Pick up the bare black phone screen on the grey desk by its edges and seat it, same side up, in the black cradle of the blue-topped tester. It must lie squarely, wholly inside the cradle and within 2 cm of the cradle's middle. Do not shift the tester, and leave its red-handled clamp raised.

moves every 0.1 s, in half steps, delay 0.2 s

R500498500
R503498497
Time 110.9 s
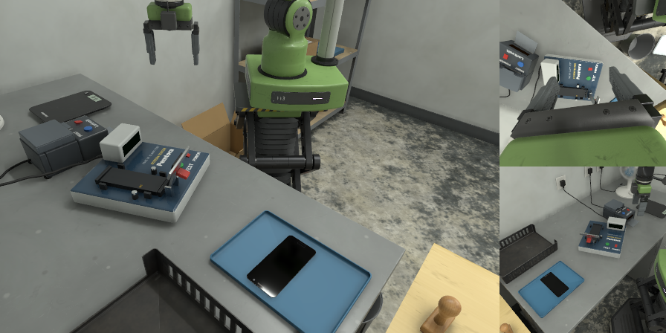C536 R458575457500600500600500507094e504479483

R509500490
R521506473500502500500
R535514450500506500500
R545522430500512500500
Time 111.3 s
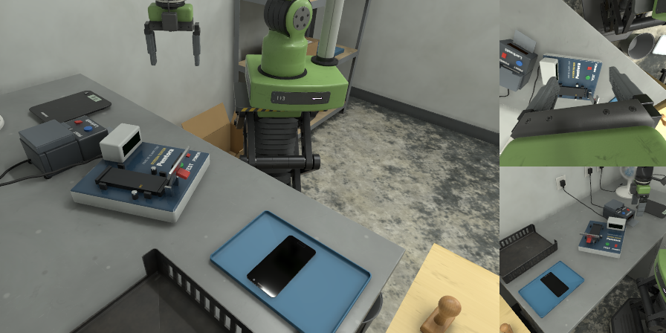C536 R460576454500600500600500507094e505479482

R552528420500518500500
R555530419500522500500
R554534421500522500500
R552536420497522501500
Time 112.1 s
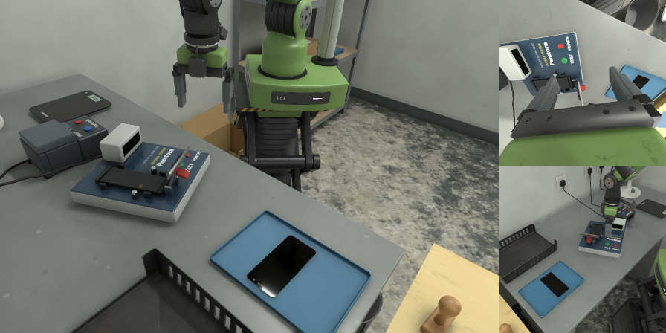C536 R482591419500600500598500478094e504487461

R552538422497522501500
R552540422497522501500
R552542422497522501500
R552542422498520499500
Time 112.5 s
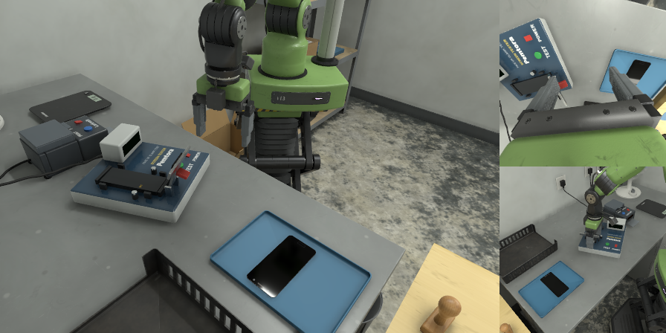C536 R493600401499600499592501462094e506496448

R551542424498520499500
R551544424497522501500
R551544424497522501500
R549546423497520501500
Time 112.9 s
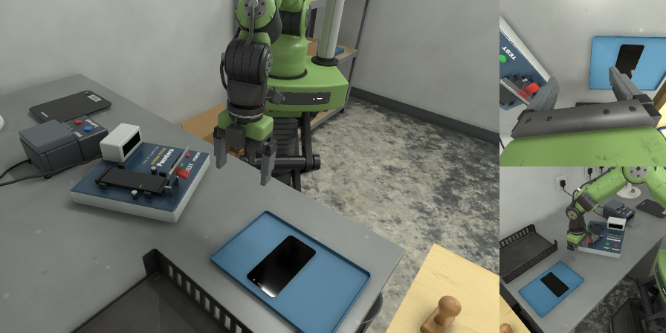C536 R505610384499600499585501447094e511510434

R549548425497520501500
R546550426498518499500
R543550432498514499500
R534546444498508499500
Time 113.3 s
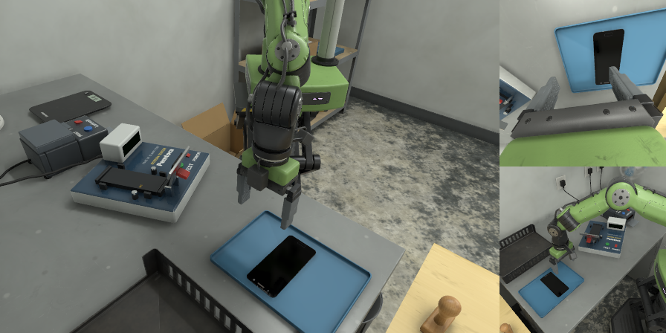C536 R516621367498600499576501435094e520529423

R526540458
R514526475497500501500
R505514491
R501504498
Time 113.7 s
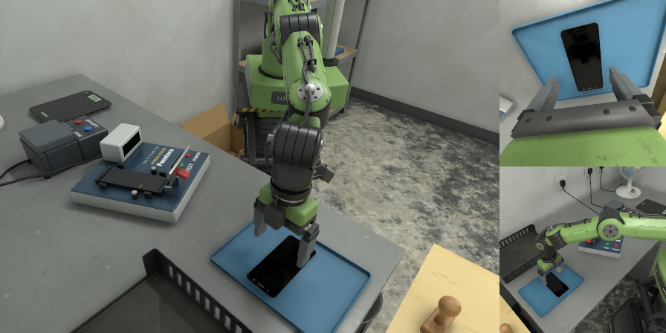C536 R522630357498600499573501432094e528550419

hold
R499498502
hold
hold
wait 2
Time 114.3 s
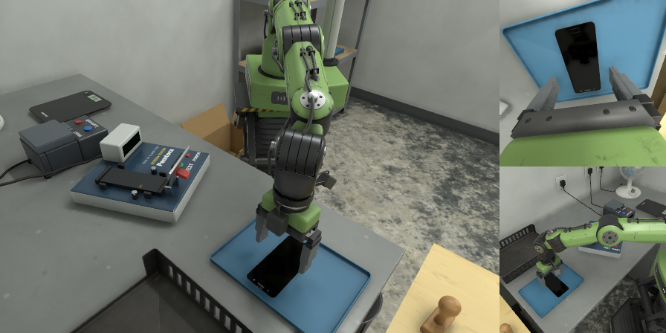C536 R522631357498600498574500432094e528552419

hold
hold
R499496504
R498494506
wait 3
R501500504501500498500
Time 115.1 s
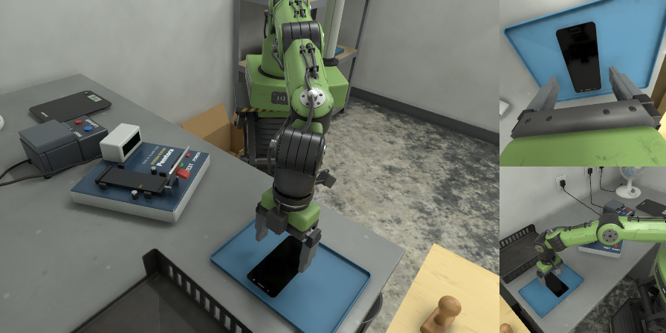C536 R522630357498600498573500432094e528550419

R502504507
R504512508501498496500
R504518508503498497500
R503522505
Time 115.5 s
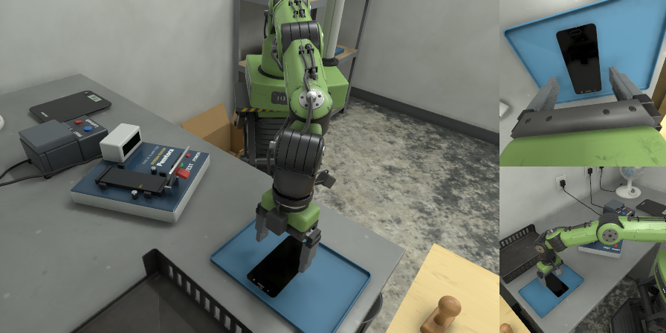C536 R523632358499600499574500433094e527551419

R503522503501500498496
R501522504
R499522504
R499516502
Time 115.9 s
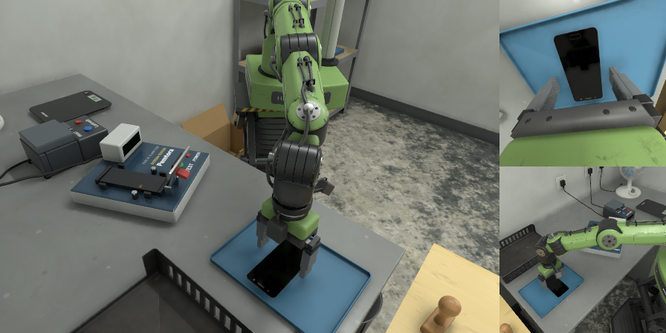C536 R523638358501600500574500433094e527557419

R499510502
R499504502499498502496
R499502504
R499500504500500500496
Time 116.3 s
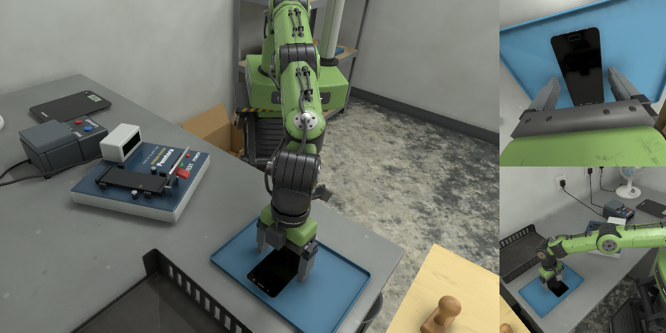C536 R523641358500600500574500433086e528562420

hold
R499498504500500500496
hold
R499498504500500500496
